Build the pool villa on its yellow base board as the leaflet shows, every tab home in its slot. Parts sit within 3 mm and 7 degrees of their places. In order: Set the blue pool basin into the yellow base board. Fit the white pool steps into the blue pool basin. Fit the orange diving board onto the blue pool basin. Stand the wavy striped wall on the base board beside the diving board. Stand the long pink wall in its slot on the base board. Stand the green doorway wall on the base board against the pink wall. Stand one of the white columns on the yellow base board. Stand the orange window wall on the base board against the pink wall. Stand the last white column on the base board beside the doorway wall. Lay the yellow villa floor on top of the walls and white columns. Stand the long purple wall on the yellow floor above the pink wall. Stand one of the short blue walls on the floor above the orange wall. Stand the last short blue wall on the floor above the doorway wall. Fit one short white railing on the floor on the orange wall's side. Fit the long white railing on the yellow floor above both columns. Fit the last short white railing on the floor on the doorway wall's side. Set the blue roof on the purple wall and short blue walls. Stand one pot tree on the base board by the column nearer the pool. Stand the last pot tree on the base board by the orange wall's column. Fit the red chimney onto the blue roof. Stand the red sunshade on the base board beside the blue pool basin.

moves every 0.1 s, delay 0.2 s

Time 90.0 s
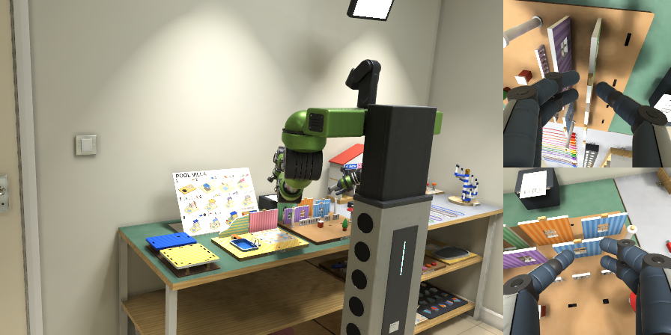C511 R611624770463560571588498547029t500476646i512522647m488522647e637646674 L549633768527596502449512585018t500518645i512483647m488483647e542601668

hold
L500508499
L500515499501500500500
L500521498
L499520498t500497500i500504500m500504500
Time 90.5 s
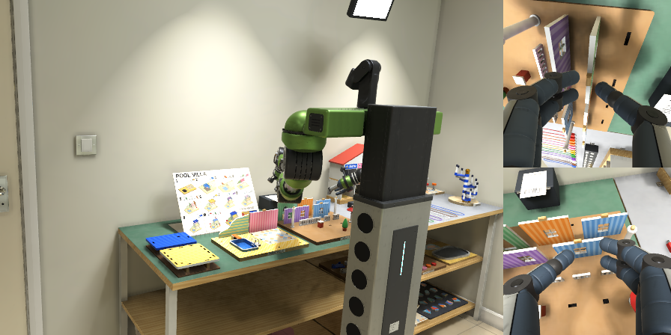C511 R611624770463560571588498547029t500476646i512522647m488522647e637646674 L549634768527596502449512585018t500518645i512483647m488483647e542601668

L499515498t500496500i500505500m500505500
L499510499t500496500i500505500m500505500
L500504499t500496500i500505500m500505500
L500500499t500496500i500505500m500505500
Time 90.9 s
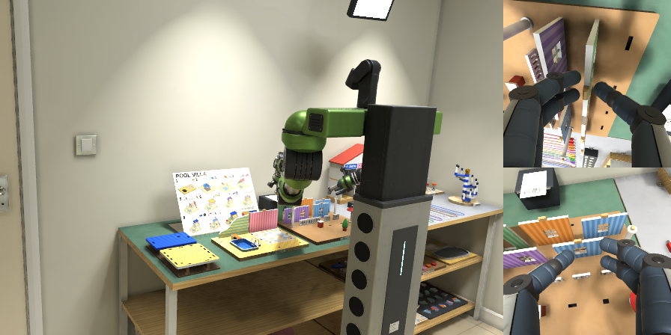C511 R611624770463560571588498547029t500476646i512522647m488522647e637646674 L549640768527596503449511585013t500516645i512486647m488486647e542603667

L500496498t500496500i500505500m500505500
L500493498t500496500i500505500m500505500
L500490498t500496498i500504498m500503498
L500488498t500487494i500510495m500510495
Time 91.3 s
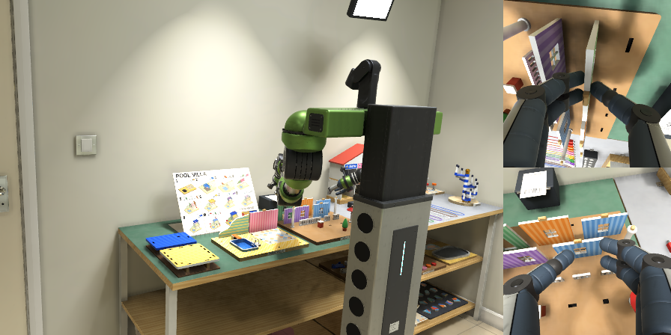C511 R611624770463560571588498547029t500476646i512522647m488522647e637646674 L549641768527596503449512585004t500512645i512491647m488491647e542603667

L500486498t500479488i500516491m500516491
L500485498t500477486i500518490m500519490
L500488499t500478487i500518491
hold
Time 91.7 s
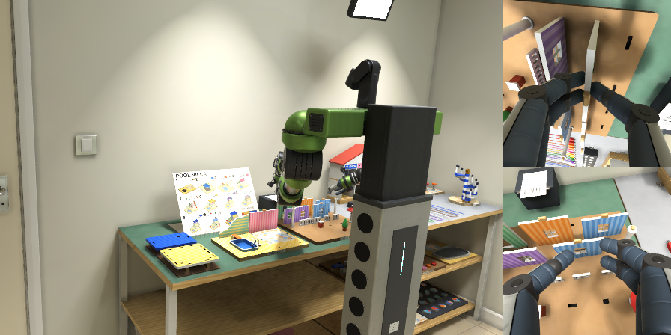C511 R611624770463560571588498547029t500476646i512522647m488522647e637646674 L549638768527596503449512585001t500510645i512492646m488492646e542603667

Lt500479489
Li500519491
hold
hold
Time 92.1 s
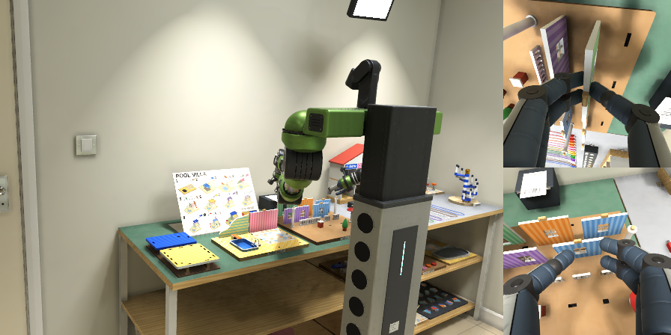C511 R611624770463560571588498547029t500476646i512522647m488522647e637646674 L549635768527596503449511585000t500509644i512492646m488492646e542602668

L499483498
L499467497501498500500
L500450492502493499500
L500444485504487498500
L502448472506481498500
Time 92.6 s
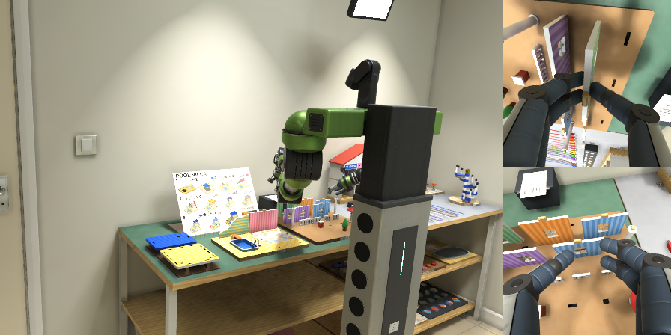C511 R611624771463560571588498547029t500476646i512522647m488522647e637646674 L549632768527596503449511585000t500509644i512492646m488492646e542601668

L502457459507478498500
L503472447507477498500
L503485439507476498500
L503496434508476498500
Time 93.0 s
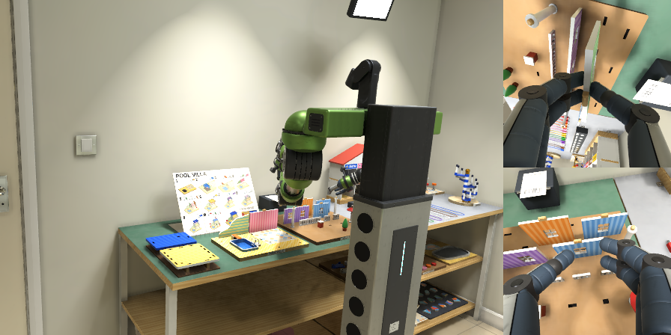C511 R611624770463560571588498547029t500476646i512522647m488522647e637646674 L549616762527595513436508576000t500509644i512492646m488492646e543604666

L503503433508476499500
L500506432508476499500
L498508433507476500500
L492508434507476500500
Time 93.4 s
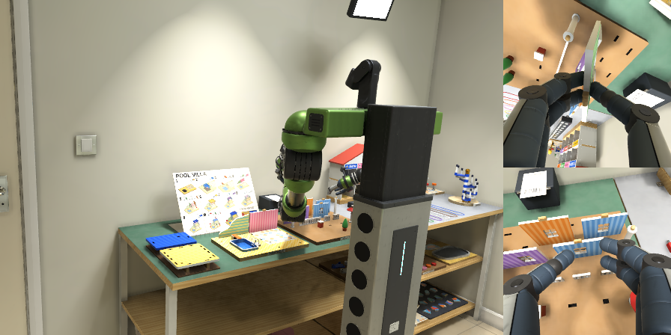C511 R611624770463560571588498547029t500476646i512522647m488522647e637646674 L549613745524593528419504559000t500509644i512492646m488492646e546619655

L488509435507476501500
L482509437508476502500
L477509440509477503500
L472509442509477504500
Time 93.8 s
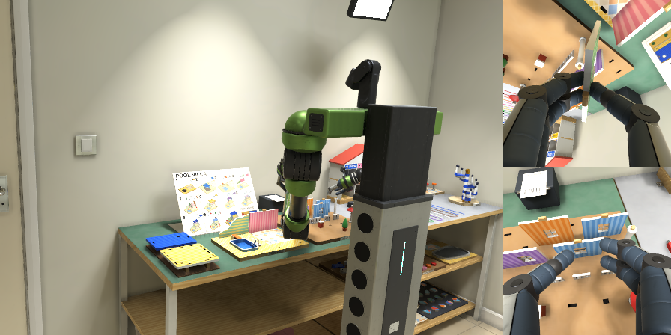C511 R611624770463560571588498547029t500476646i512522647m488522647e637646674 L547615725516590540407500537000t500509644i512492646m488492646e548631642

L468509444509477504500
L466510445509477504500
L465512446508476505500
L466517449507476504500
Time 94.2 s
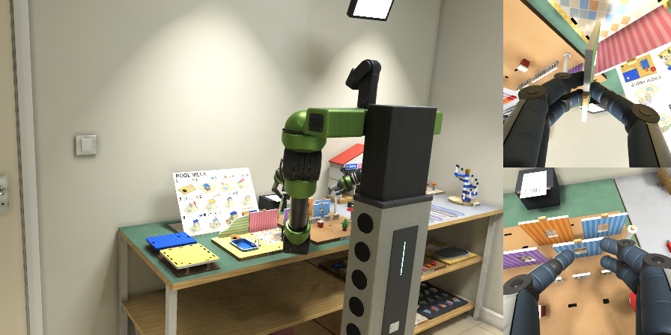C511 R611624770463560571588498547029t500476646i512522647m488522647e637646674 L539618709503586552401495513000t500509644i512492646m488492646e547640627

L468523453505476504500
L474532462503478502500
L481537472501482500500
L489530483500488499500
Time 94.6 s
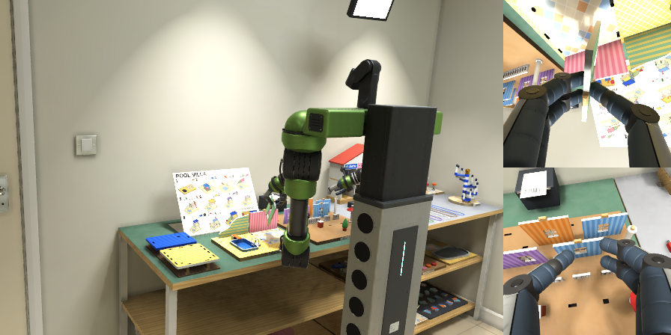C511 R611624770463560571588498547029t500476646i512522647m488522647e637646674 L527622694486581557401492488000t500509644i512492646m488492646e545646611

hold
L498508496
hold
hold
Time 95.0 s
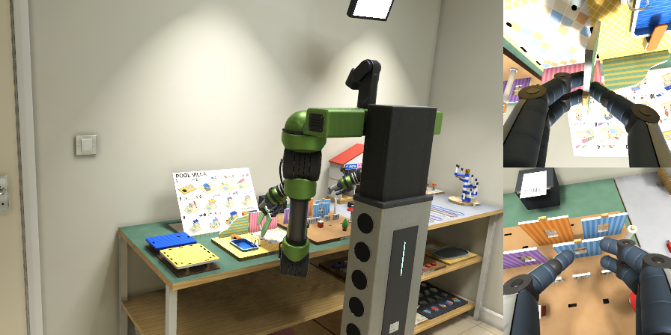C511 R611624770463560571588498547029t500476646i512522647m488522647e637646674 L522632687477580555404492472000t500509644i512492646m488492646e543649601

hold
hold
R500496498 L500496498
R500492499e500493500 L500492499e500493500
R500486499e500487500 L500486499e500487500
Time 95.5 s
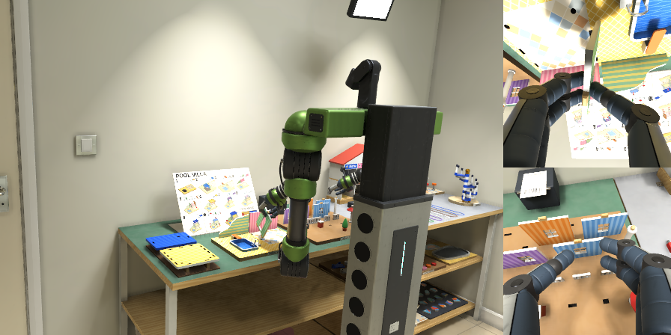C511 R611624770463560571588498547029t500476646i512522647m488522647e637646674 L522633687477580555404492472000t500509644i512492646m488492646e543649600

R500479499e500479499 L500480499e500479499
R500474498e500474500 L500474498e500474500
R500467498e500471502 L500468498e500471502
R499463498e500469504 L499464498e501469505
